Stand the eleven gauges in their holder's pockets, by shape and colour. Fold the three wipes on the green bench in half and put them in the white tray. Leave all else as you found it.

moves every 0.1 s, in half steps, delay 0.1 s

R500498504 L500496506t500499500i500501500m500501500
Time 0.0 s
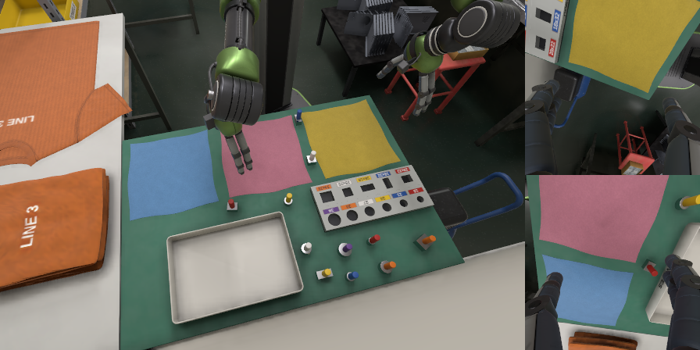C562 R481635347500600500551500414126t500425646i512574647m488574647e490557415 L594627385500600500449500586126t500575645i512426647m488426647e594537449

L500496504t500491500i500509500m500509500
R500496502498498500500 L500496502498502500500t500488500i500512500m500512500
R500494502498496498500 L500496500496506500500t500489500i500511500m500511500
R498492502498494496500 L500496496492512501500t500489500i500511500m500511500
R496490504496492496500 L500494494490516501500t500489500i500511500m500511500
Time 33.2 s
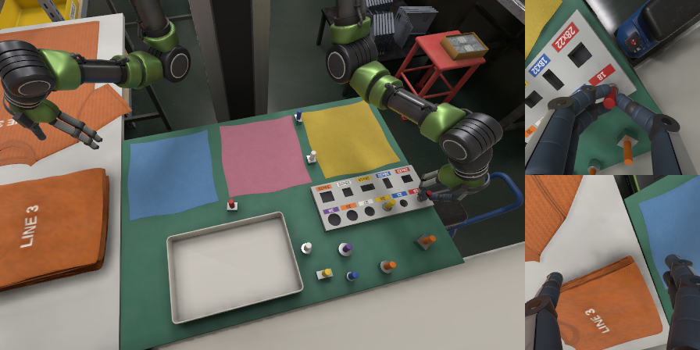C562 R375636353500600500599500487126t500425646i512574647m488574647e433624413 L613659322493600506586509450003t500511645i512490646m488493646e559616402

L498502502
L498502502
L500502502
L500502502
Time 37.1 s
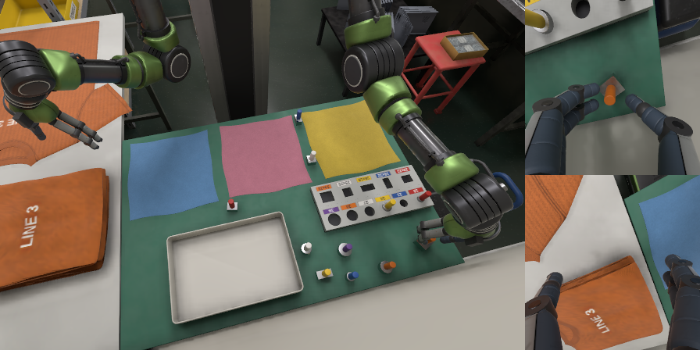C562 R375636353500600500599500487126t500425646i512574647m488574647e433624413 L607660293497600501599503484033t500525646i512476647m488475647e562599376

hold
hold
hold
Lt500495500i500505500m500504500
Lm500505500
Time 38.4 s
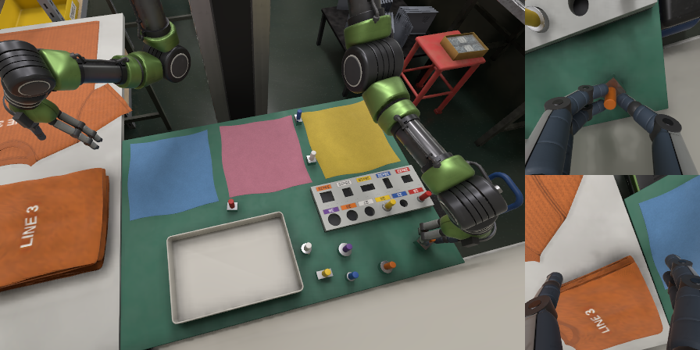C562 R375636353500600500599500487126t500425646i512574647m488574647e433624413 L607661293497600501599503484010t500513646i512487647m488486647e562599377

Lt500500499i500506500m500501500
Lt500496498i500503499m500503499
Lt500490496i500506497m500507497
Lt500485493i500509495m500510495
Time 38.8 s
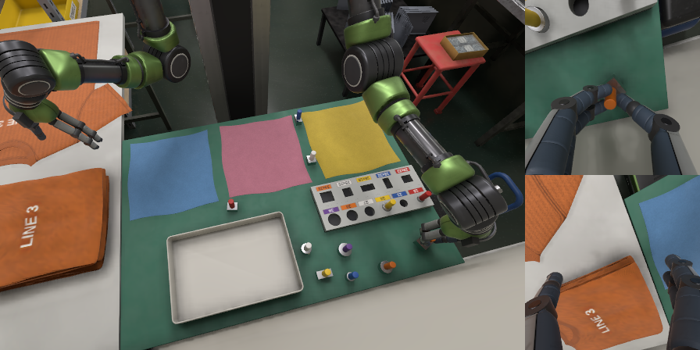C562 R375636353500600500599500487126t500425646i512574647m488574647e433624413 L607661293497600501599503484006t500512646i512491647m488489647e562599377

Lt500488495i500507496m500508496
Lm500509496
Lm500510496
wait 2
L500494502i500507497m500511496
L500488502t500489496
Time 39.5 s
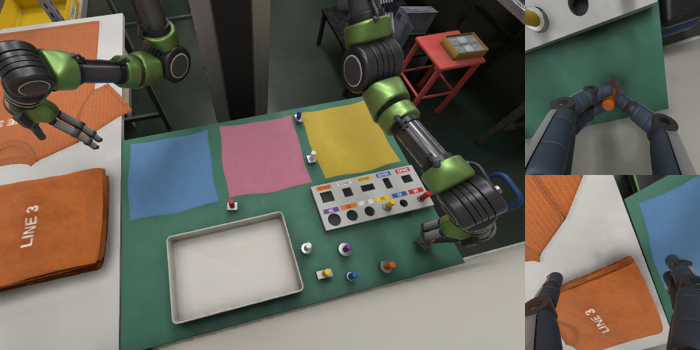C562 R375636353500600500599500487126t500425646i512574647m488574647e433624413 L607661293497600501599503484003t500510645i512492646m488488646e562599377

L500476502
L500464502t500489495m500512495
L500452502i500508497
L500442502t500488495m500513495
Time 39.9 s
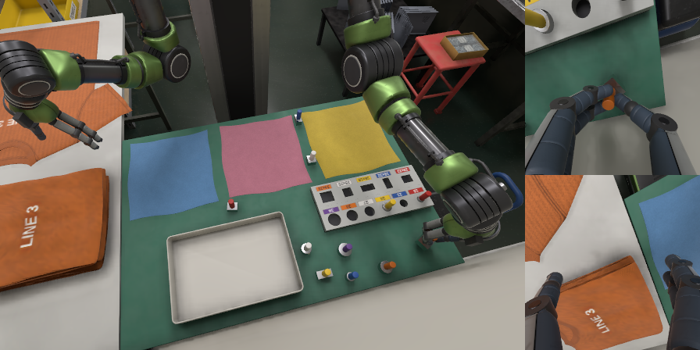C562 R375636353500600500599500487126t500425646i512574647m488574647e433624413 L607657293497600501599503484002t500509645i512492646m488488647e562599377

L500432502t500487494i500510496m500514494
L496424504500502500500
L481426511500506500500i500509496
L464434521500510500500
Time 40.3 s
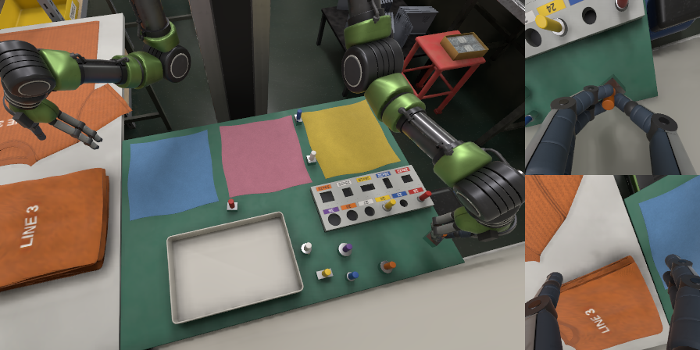C562 R375636353500600500599500487126t500425646i512574647m488574647e433624413 L607647293497600501599503484002t500509645i512493646m488489647e562599377

L443456532500514502500
L431474539500516502500
L422488542500516502500
L418494544502516502500
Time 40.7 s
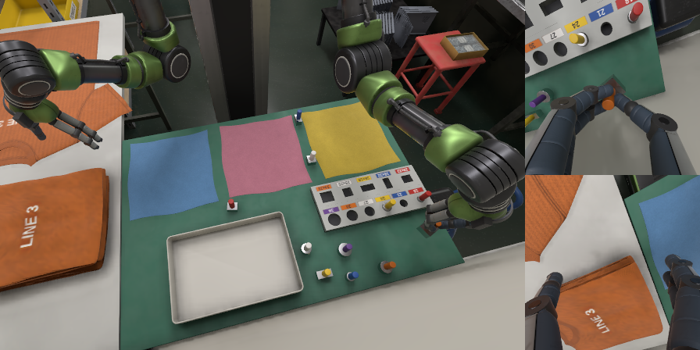C562 R375636353500600500599500487126t500425646i512574647m488574647e433624413 L597640298497600500597503476002t500509645i512493646m488489647e557605382

L418498544502516502500
L418498546500518502500
L418498546500518502500
L418498546500518502500
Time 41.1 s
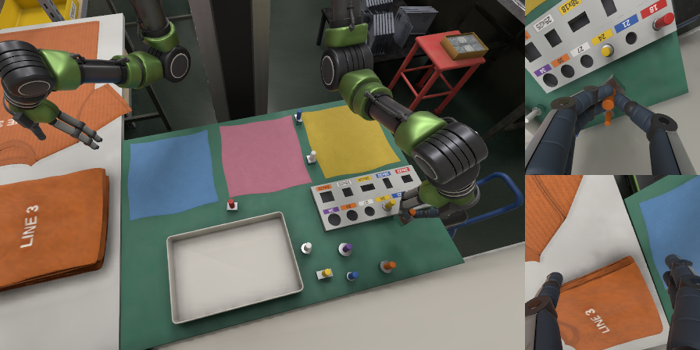C562 R375636353500600500599500487126t500425646i512574647m488574647e433624413 L584640305496600501594504467002t500509645i512493646m488489647e551611390

L418498544500516502500
L418498546500516502500
L418498546500516502500
L418498546500516502500
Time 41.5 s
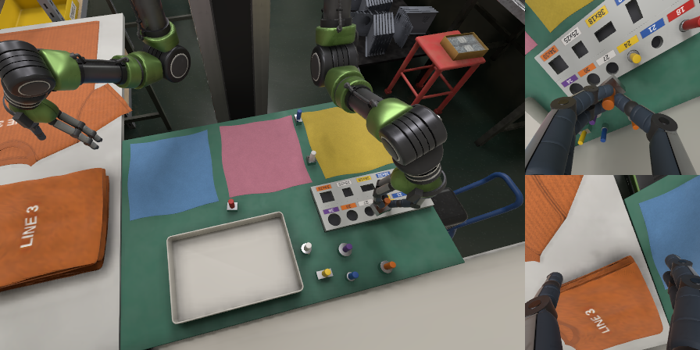C562 R375636353500600500599500487126t500425646i512574647m488574647e433624413 L571640312496600501591504458002t500509645i512493646m488489647e546616398

L418498544502516502500
L418500544502518502500
L418500544500518502500
L420502544500516502500
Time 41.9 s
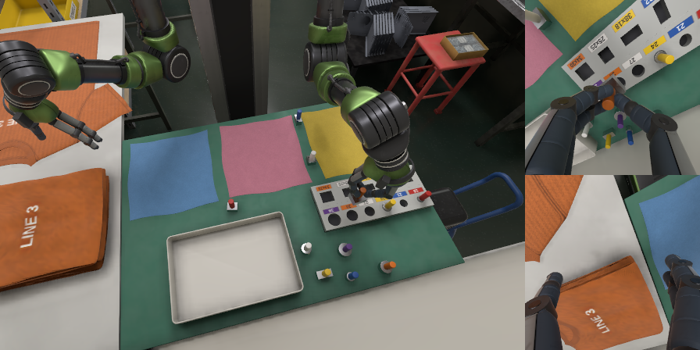C562 R375636353500600500599500487126t500425646i512574647m488574647e433624413 L560640317495600502587505451002t500509645i512493646m488489647e542618403

L429516540500512502500
L441532533
L462546523
L479554514
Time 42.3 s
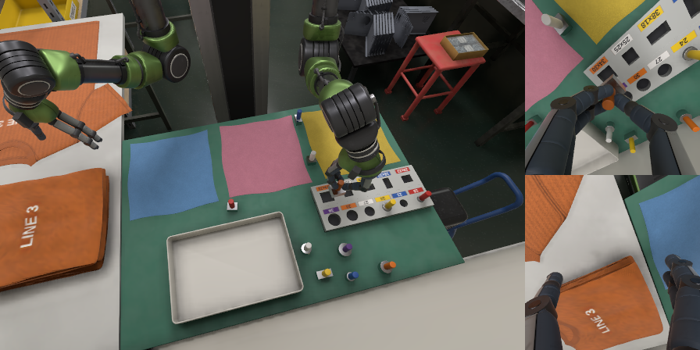C562 R374636353500600500599500487126t500425646i512574647m488574647e433624413 L548645324495600502584505446002t500509645i512493646m488489647e539621412

L491552507
L498548504
L500534502m500515493
L500524502
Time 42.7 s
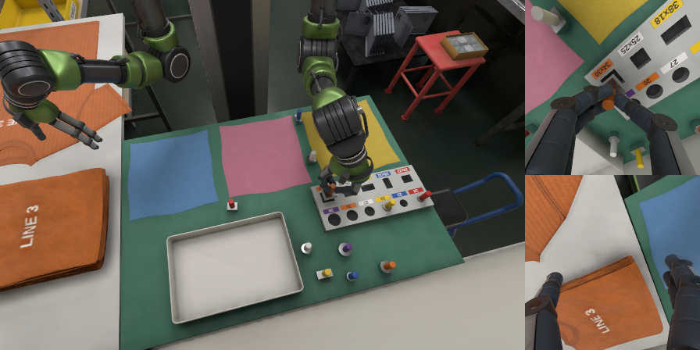C562 R375636353500600500599500487126t500425646i512574647m488574647e433624413 L547652324495600502584506446002t500509645i512493646m488489647e539622415

hold
hold
hold
L502500502
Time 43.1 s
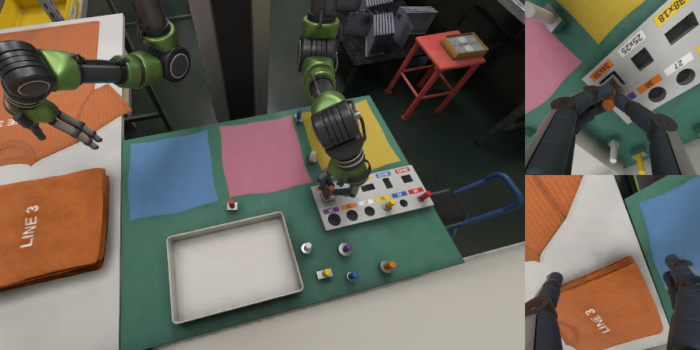C562 R375636353500600500599500487126t500425646i512574647m488574647e433624413 L547654324495600502584506446002t500509645i512493646m488489646e539622415

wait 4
L502498502500502500500
L502500504502504502500
L504502504
L504504504502504502500
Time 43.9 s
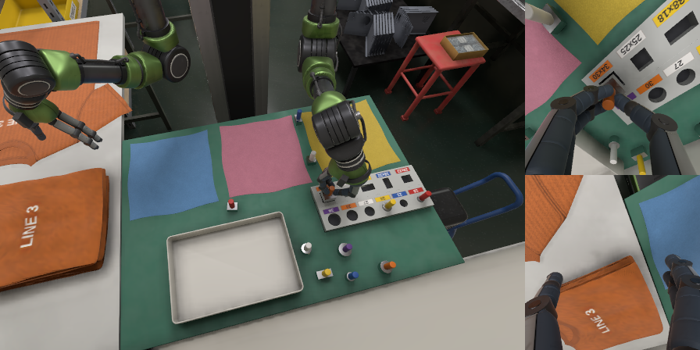C562 R375636353500600500599500487126t500425646i512574647m488574647e433624413 L547655324494600502583506445002t500509645i512493646m488489646e539622416

L502504504
L502504502
L500504502
L500504502
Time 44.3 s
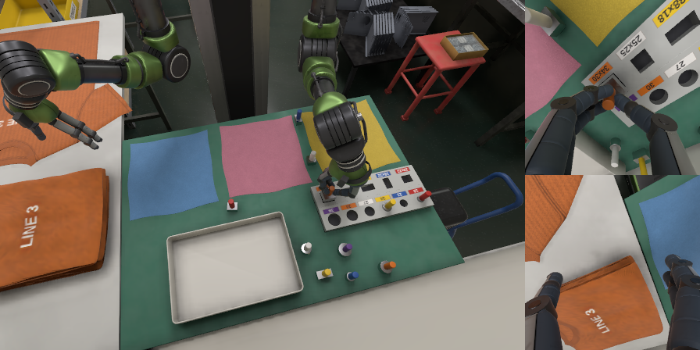C562 R375636353500600500599500487126t500425646i512574647m488574647e433624413 L548656325494600503582507444002t500509645i512493646m488489646e539622416

L500504502
L502504502
L502504502
L502506502
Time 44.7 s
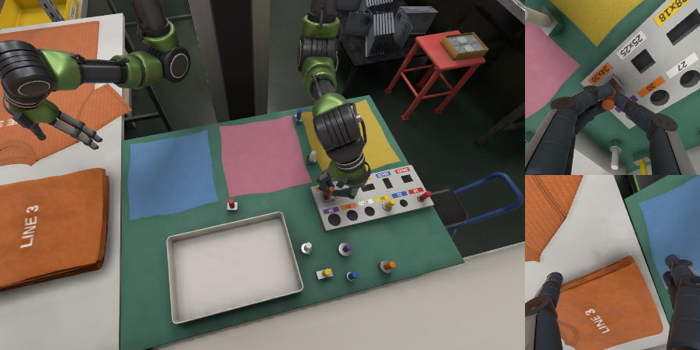C562 R375636353500600500599500487126t500425646i512574647m488574647e433624413 L548657325494600503582507444002t500509645i512493646m488489646e539622416

L500508502
L500508502
L500508502
L500506502
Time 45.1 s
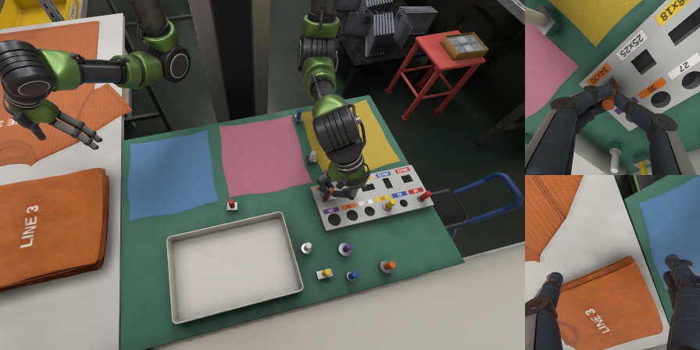C562 R375636353500600500599500487126t500425646i512574647m488574647e433624413 L547658325494600503582507444002t500509645i512493646m488489646e539622417

L500504502
L500504502
hold
L502502502
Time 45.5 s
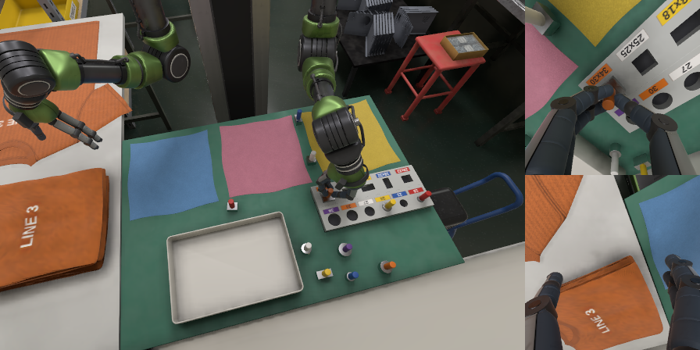C562 R375636353500600500599500487126t500425646i512574647m488574647e433624413 L547659325494600503582507444002t500509645i512493646m488489646e539622417

hold
L502502502
hold
hold
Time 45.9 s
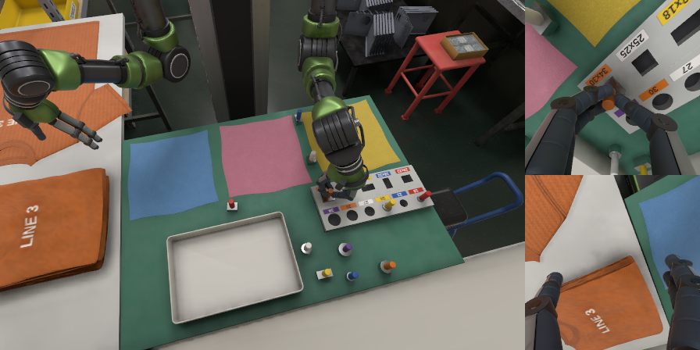C562 R374636353500600500599500487126t500425646i512574647m488574647e433624413 L548660325494600503582507444004t500510645i512492646m488488647e539622417

Lt500491496i500506498m500512495
Lt500497499i500502500m500504499
Lt500501500i500499500m500499500
Lt500502500i500498500m500498500
Lt500503500i500497500m500497500
Lt500504500i500495500m500496500
Lt500513500i500484500m500488499
Li500482500m500487499
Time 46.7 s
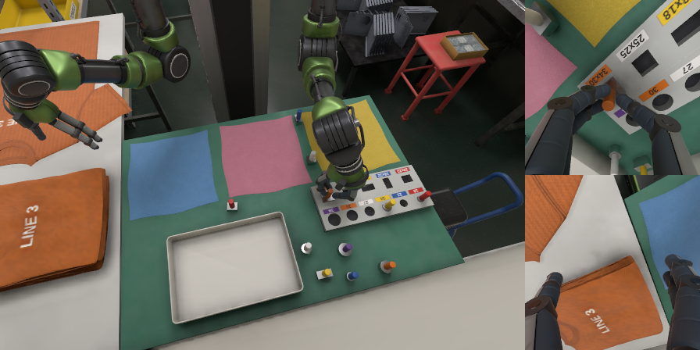C562 R375636353500600500599500487126t500425646i512574647m488574647e433624413 L548660325494600503582507444015t500516645i512486646m488482647e539622417

Li500488500m500492500
Li500496500m500498500
Li500501500
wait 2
L500492502
L500484502
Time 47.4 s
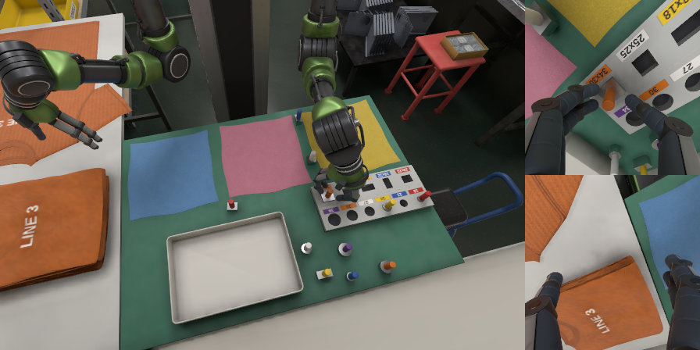C562 R375636353500600500599500487126t500425646i512574647m488574647e433624413 L548660325494600503582507444033t500525645i512476646m488475646e539622417

L500470500
L500456500
L502444494
L503436484
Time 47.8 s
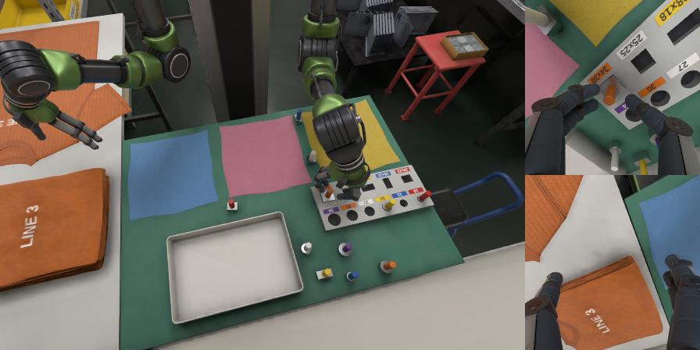C562 R375636353500600500599500487126t500425646i512574647m488574647e433624413 L547656324494600503582507444033t500525645i512476646m488475646e539622416

L509446463500498498500
L511460443
L514478427500496498500
L514488421500494498500
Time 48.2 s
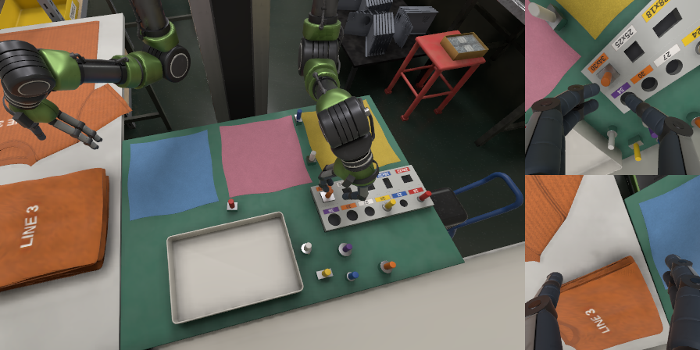C562 R375636353500600500599500487126t500425646i512574647m488574647e433624413 L549647318494600503583507444033t500525645i512476646m488475646e539619406

L517494417498494496500
L517496417498494496500
L517498417498494496500
L517500417
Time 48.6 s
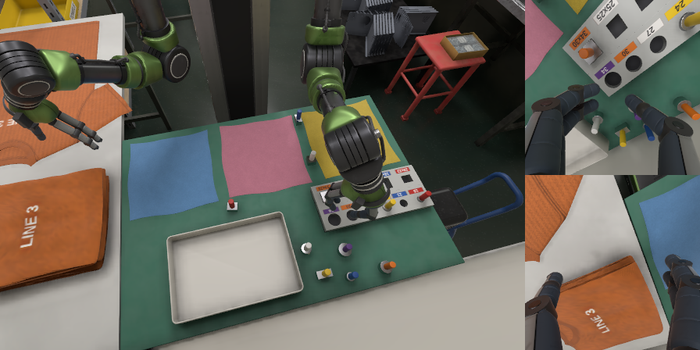C562 R375636353500600500599500487126t500425646i512574647m488574647e433624413 L551647305496600503585505447033t500525645i512476646m488475646e539614394

L517506417496494498500
L516516423
L513534441498496498500
L509552461498498498500
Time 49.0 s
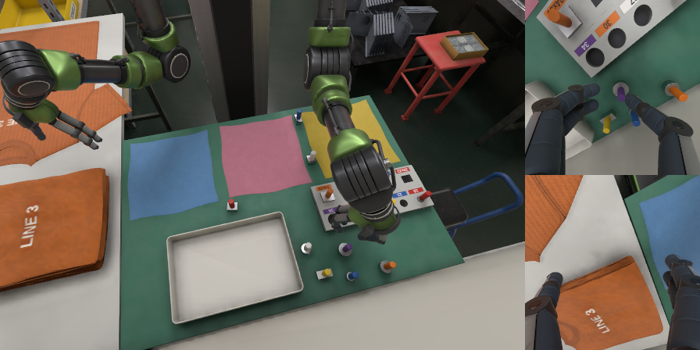C562 R374636353500600500599500487126t500425646i512574647m488574647e433624413 L553648292497600502586504449033t500525645i512476646m488475646e540608384

L504560480
L503560492
L500546498
L500534502
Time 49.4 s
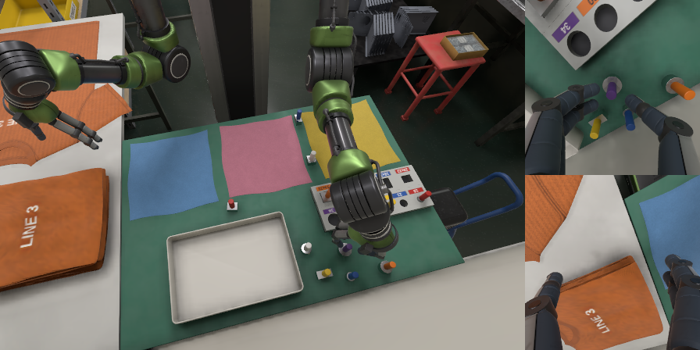C562 R374636353500600500599500487126t500425646i512574647m488574647e433624413 L554657288498600502586503450033t500525645i512476646m488475646e540607382

hold
hold
L502502502
hold
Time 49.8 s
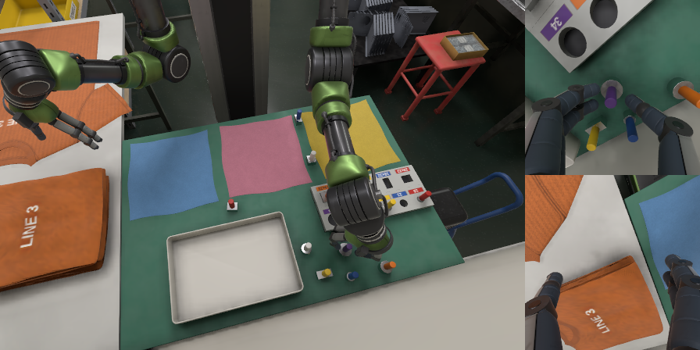C562 R374636353500600500599500487126t500425646i512574647m488574647e433624413 L554661288498600502586503450033t500525645i512476646m488475646e540607382

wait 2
Lt500496500i500503500m500503500
Li500504500m500504500
Lt500496500i500504500m500504500
Lt500496500i500504500m500504500
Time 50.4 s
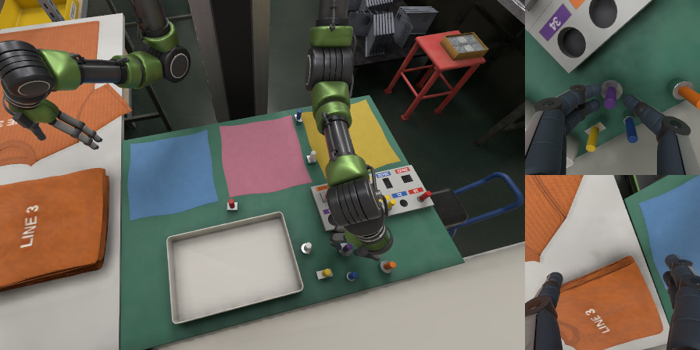C562 R374636353500600500599500487126t500425646i512574647m488574647e433624413 L554661288498600502586503450025t500521645i512479646m488479646e540607382

Lt500496500i500504500m500504500
Lt500496500i500504500m500504500
Lt500496500i500504500m500504500
Lt500496500i500504500m500504500
Lt500496500i500504500m500504500
Lt500496500i500504500m500504500
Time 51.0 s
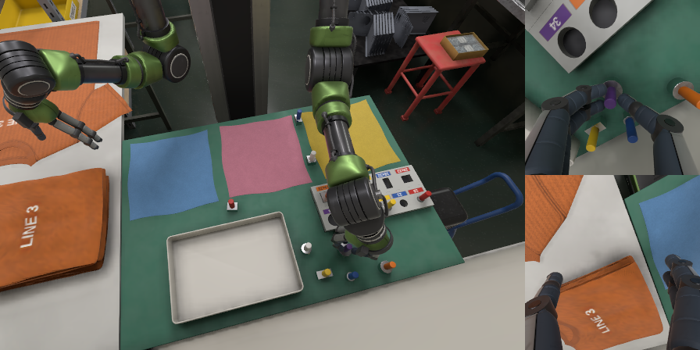C562 R374636353500600500599500487126t500425646i512574647m488574647e433624413 L554661288498600502586503450013t500515645i512485646m488484646e540607382

Lt500496500i500504500m500504500
Lt500501500i500504500m500504500
Lt500501500i500504500m500504500
Li500499500m500505500
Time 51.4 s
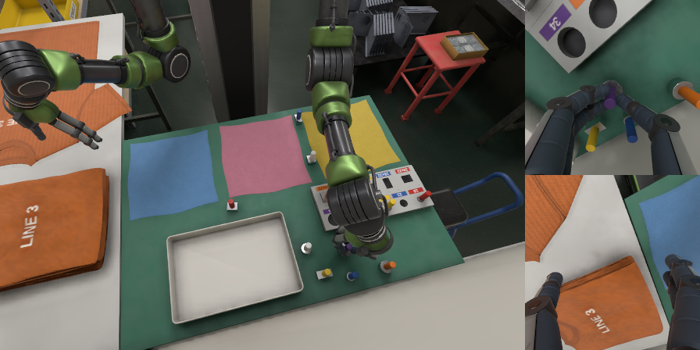C562 R375636353500600500599500487126t500425646i512574647m488574647e433624413 L554661288498600502586503450008t500513646i512489647m488488646e540607382

Lt500494498i500503499m500502499
Lt500488495i500507497m500505497
Lm500505497
Lm500506497
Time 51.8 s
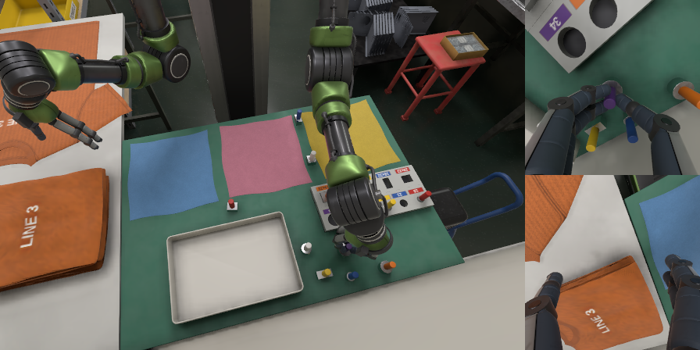C562 R374636353500600500599500487126t500425646i512574647m488574647e433624413 L554661288498600502586503450004t500511644i512490646m488490646e540607382

Li500508497m500507497
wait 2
L500490502t500491496i500509496m500508497
L500480502t500490496
L500462502
L500446502
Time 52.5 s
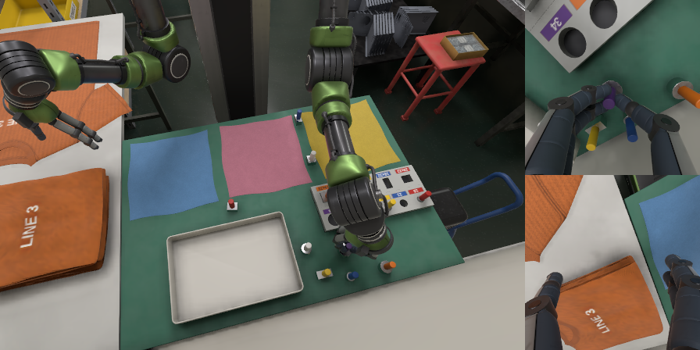C562 R375636353500600500599500487126t500425646i512574647m488574647e433624413 L554660288498600502586503450003t500510644i512490646m488490646e540607382

L502430502t500490496m500509496
L502420504t500489495i500510496
L499418516500500502500t500488495m500510496
L496424530
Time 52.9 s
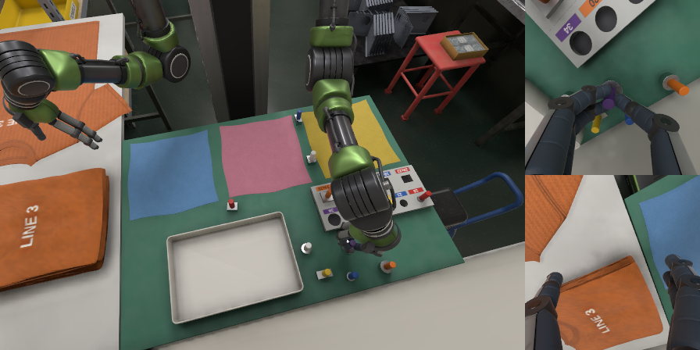C562 R374636353500600500599500487126t500425646i512574647m488574647e433624413 L554649288498600501586503450003t500510644i512490646m488490646e540607382

L490444551502500502500
L487466569
L484486581502498502500
L483500585
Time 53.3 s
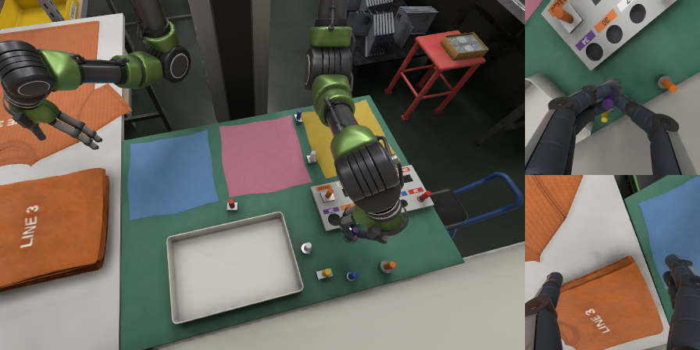C562 R374636353500600500599500487126t500425646i512574647m488574647e433624413 L553641296497600502586503450003t500510644i512491646m488490646e539611388

L486522573
L489544557502500502500
L493560536
L496564520
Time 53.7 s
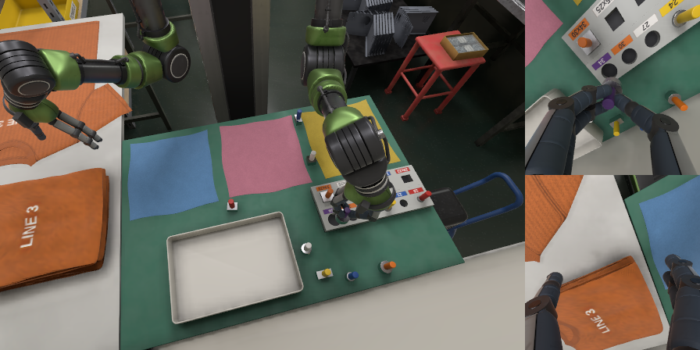C562 R374636353500600500599500487126t500425646i512574647m488574647e433624413 L550645306496600502587504450003t500510644i512491646m488490646e539616397

L499554508
L502540504
L502522504
hold
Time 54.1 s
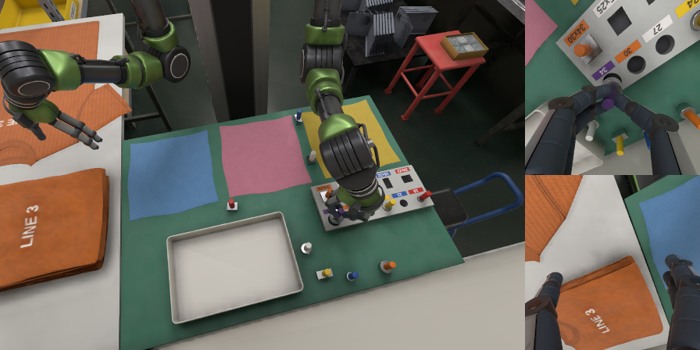C562 R375636353500600500599500487126t500425646i512574647m488574647e433624413 L550653308496600503587505450003t500510644i512491646m488490646e539617399

hold
hold
Lt500489495i500510495m500511495
hold
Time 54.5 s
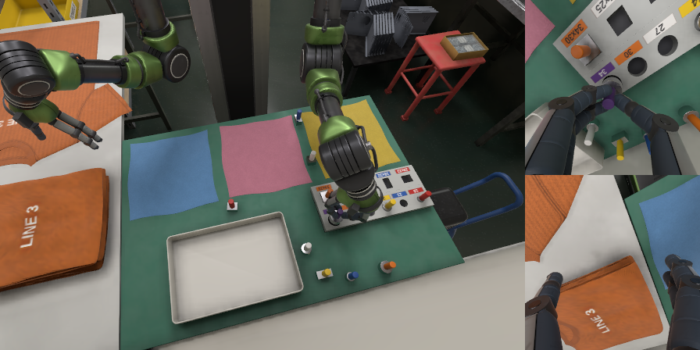C562 R375636353500600500599500487126t500425646i512574647m488574647e433624413 L550654308496600502587505450003t500510644i512491646m488490646e539617400

hold
L500500500502500502500
L502502500502500504500
L502504500504500504500
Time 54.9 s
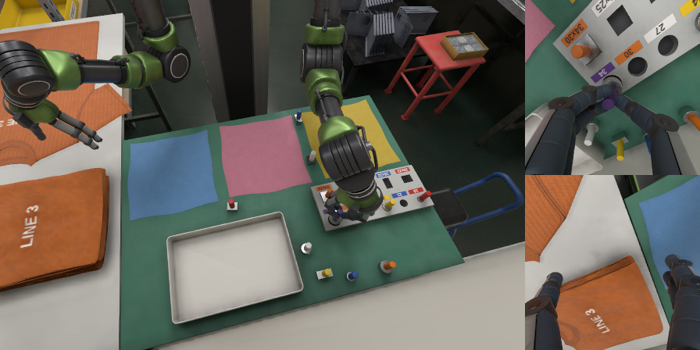C562 R375636353500600500599500487126t500425646i512574647m488574647e433624413 L550654308495600503587506450002t500510644i512491645m488490646e539617399

L502506500502500504500
L502506502
L502506502
hold
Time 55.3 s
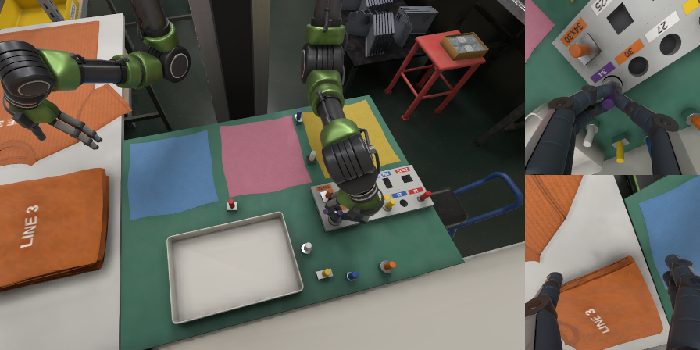C562 R375636353500600500599500487126t500425646i512574647m488574647e433624413 L550656308493600504586508450002t500510644i512491645m488490646e539616399

L500504502
L500504502
L500506502
L502506502
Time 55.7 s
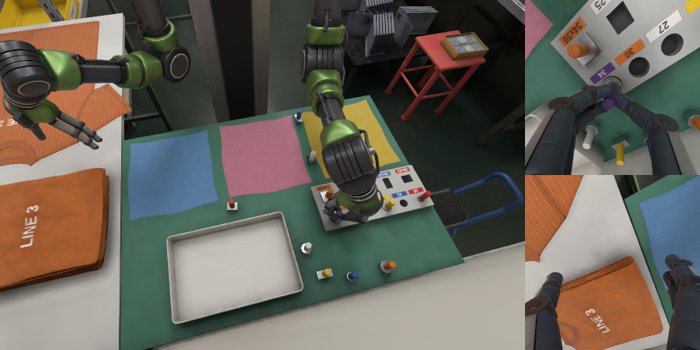C562 R375636353500600500599500487126t500425646i512574647m488574647e433624413 L550656308493600504587508450002t500510644i512491645m488490646e539617399

L502508502
L502508502
L500508502
L500506502
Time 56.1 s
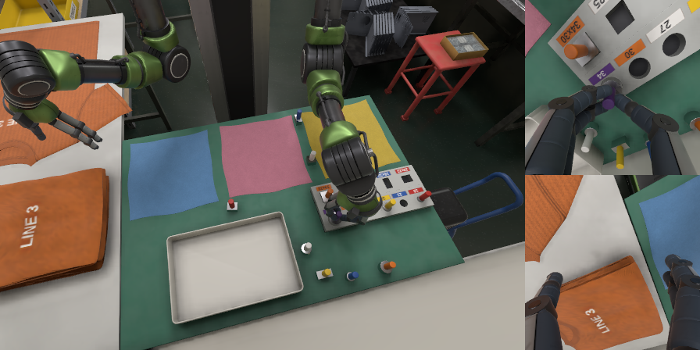C562 R375636353500600500599500487126t500425646i512574647m488574647e433624413 L550658308493600504587508450002t500510644i512491645m488490646e539617399

L500504502
L500504502
hold
L502502502
